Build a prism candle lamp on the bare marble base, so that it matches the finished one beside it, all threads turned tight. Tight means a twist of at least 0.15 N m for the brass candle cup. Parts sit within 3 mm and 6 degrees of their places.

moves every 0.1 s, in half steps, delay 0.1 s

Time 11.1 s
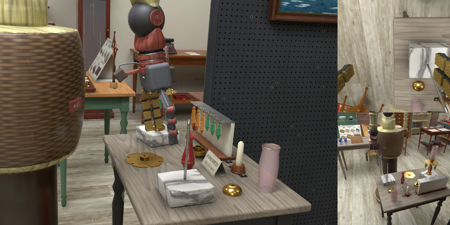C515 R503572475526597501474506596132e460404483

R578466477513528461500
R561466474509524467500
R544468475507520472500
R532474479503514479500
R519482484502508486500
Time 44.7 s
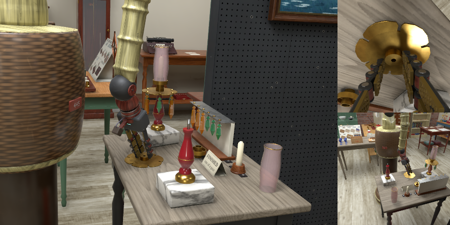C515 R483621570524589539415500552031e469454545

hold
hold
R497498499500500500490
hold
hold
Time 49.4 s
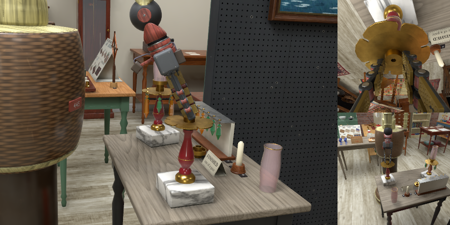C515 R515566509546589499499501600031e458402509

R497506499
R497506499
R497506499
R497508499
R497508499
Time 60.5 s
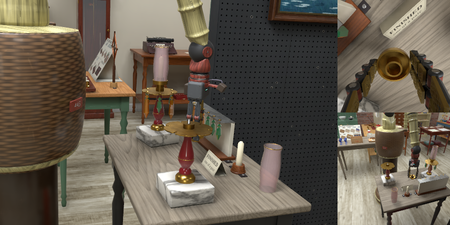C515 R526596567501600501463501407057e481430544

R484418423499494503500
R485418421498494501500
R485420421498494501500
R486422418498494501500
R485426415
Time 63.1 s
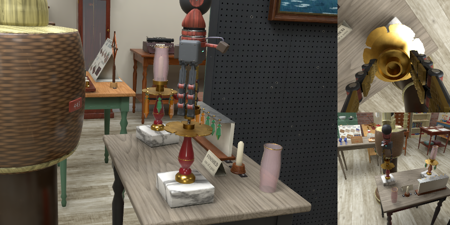C515 R516562509501600500467501406057e466399508

R496498500
R496502500
R497504499
R497506499
R497506497
R497506497
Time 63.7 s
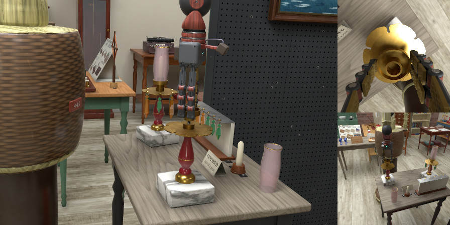C515 R516564509501600500467501406057e468401508

R497504499
hold
R497496499
hold
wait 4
R495496498502546499500
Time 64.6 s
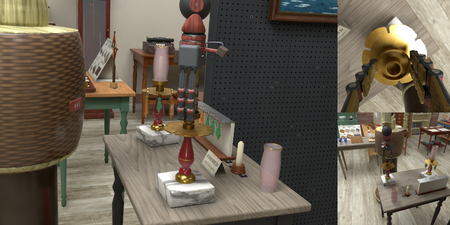C515 R516565509501600500467501406057e468401508

R495496498502594499500
R497496497502612499500
R497496497502614499500
R497496497504614498500
R497496497504614498500
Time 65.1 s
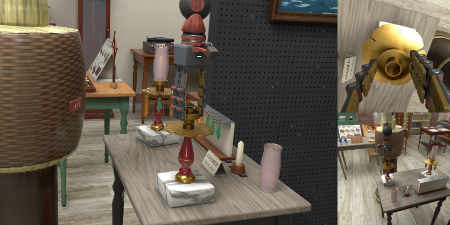C515 R516565509501600499407500462057e468401508

R497496497501614497500
R495496498501614497500
R495496498501614497500
R495496498501614497500
R495496498499616498500
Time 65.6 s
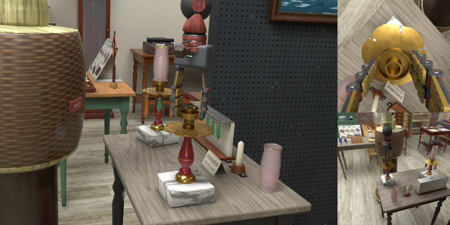C515 R516565509500600499421501561057e469401508

R497496497499616498500
R497496497500614500500
R497496497500614500500
R495496498500614500500
R495496498500614500500
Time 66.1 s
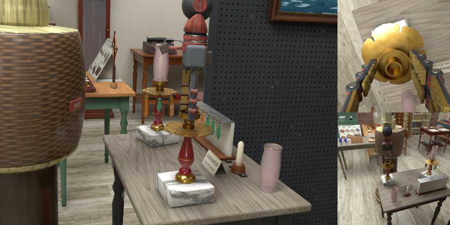C515 R516565509499600499513501599057e469402508

R495496498500614500500
R495496498500614500500
R495496498500614500500
R495496498500614500500
R495496498502614499500
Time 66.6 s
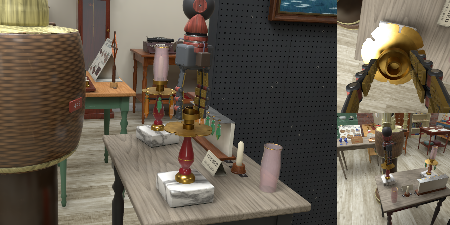C515 R516565509498600500592502539057e469402508

R495496498502614499500
R495496498500614500500
R495496498500614500510
R495496498500614500500
R495496498500600500500
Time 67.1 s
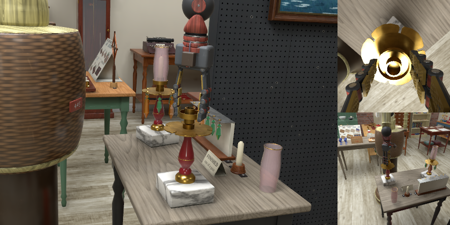C515 R516565509499600502580502440057e469401507

R495496498500522500500
R497496499500436500500
R500498500500394500500
R499498498500386500500
R497498499499386498500
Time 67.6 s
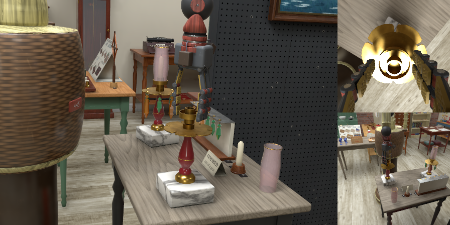C515 R516565509499600502587502450068e469402507

R497496499499386498500
R497496499498386501500
R497496497498388501500
R497498497500388500500
R497496497500386500500
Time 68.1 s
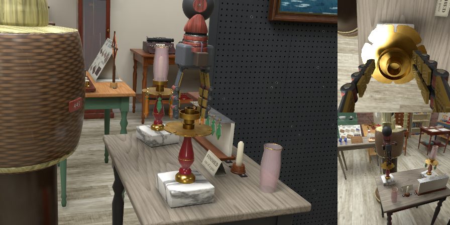C515 R515565509498600500581502559068e469402508

R497496499500386500500
R497496499500388500500
R497498499500388500500
R499498498499386498500
R499496498499386498500
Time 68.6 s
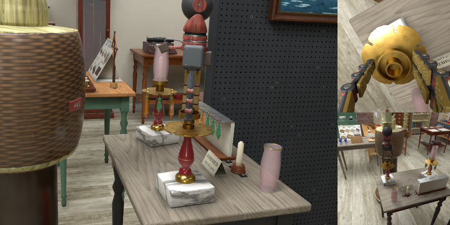C515 R516565509499600499489501599068e469402509

R497496499500388500500
R497496499498388501500
R497496497500386500500
R497496499500386500500
R497498499499386498485
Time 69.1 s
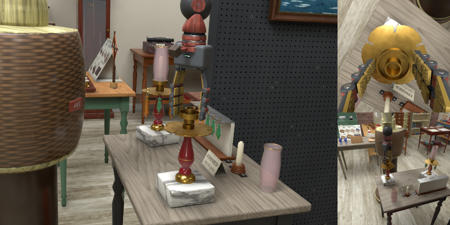C515 R516565509500600499413501550068e470401509

R497498499499386498500
R497496499500394500500
R497496499500434500500
R499496498500476500500
hold
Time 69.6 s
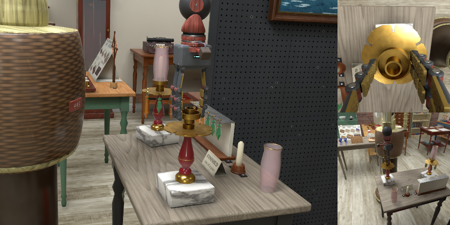C515 R516565509501600500408501461058e470401508

hold
R497498497500500500493
R497498497500500500504
hold
hold
R497498497500546500500
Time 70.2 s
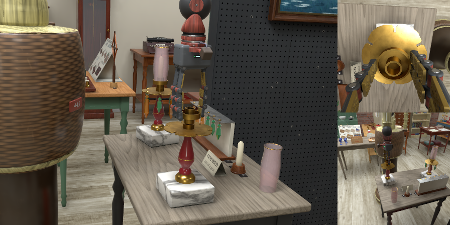C515 R516565509501600500408501460058e470401508

R497498497500590500500
R497498497500608500500
R497498497500610500500
R497498497502610499500
R497498497502610499500
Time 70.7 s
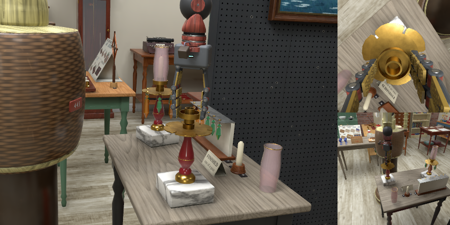C515 R516565509501600499413501549058e470401509

R497498497500610500500
R495498498500610500500
R495498498500610500500
R495498498502608499500
R495498498502608499500
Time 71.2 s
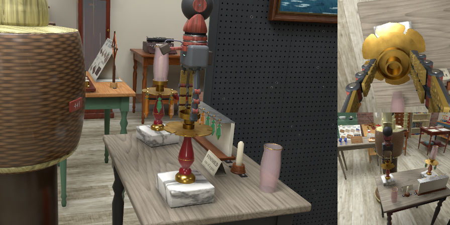C515 R516565509499600498495502600058e470401509

R495498498502610499500
R495498498503610501500
R495498498502610499500
R495498498502610499500
R495498498502610499500
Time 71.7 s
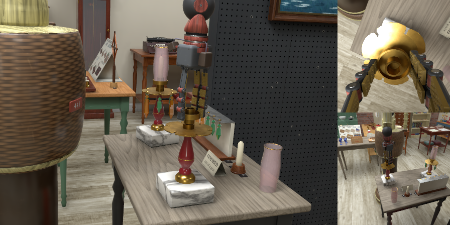C515 R516565509498600499581502558058e470402508

R495498498502610499500
R495498498502610499500
R495498498501608497500
R495498498501608497500
R495498498501610497500
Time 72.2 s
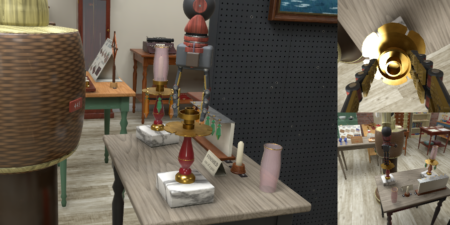C515 R516565509498600501593502463058e470401507

R496498500499610498510
R496498500499610498500
R496498500499594498500
R496498500499518498500
R497496499500436500500
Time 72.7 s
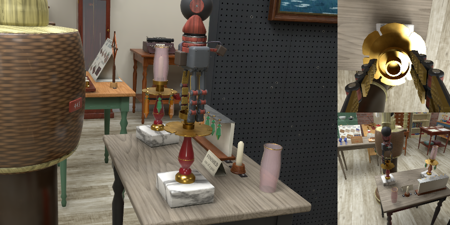C515 R515566509500600502543501410064e470401507

R499496498500394500500
R499496498500386500500
R497498497499386498500
R497496499499386498500
R497496499498386501500
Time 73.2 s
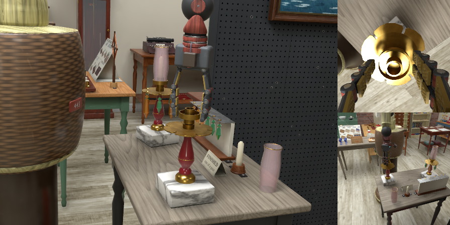C515 R516566509499600501599501489068e470401508

R497496499498386501500
R497498497500388500500
R497498497500388500500
R498496496500388500500
R499496498500386500500
